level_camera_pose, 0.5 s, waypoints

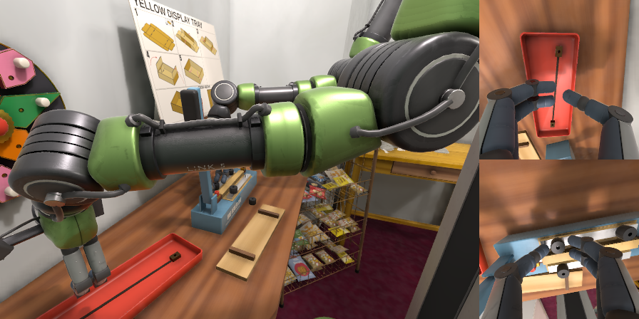R -61 298 613, 3 100 6, 42 -7 91, 29, tips 0 -24 146, 12 22 147, -12 23 147. L -234 304 277, -5 100 4, -76 -7 65, 9, tips 0 14 129, 12 -13 131, -12 -13 131. Base. Camera 382, 1 35 94, 100 -2 0
R485575403503600506542493591029t500500500i500500500m500500500 L441576319495600504424493565009t500500500i500500500m500500500 B500500500

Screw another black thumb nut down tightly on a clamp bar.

R484574403496600505436494576027t500502500m500499500 Lt500501500i500500499m500501499
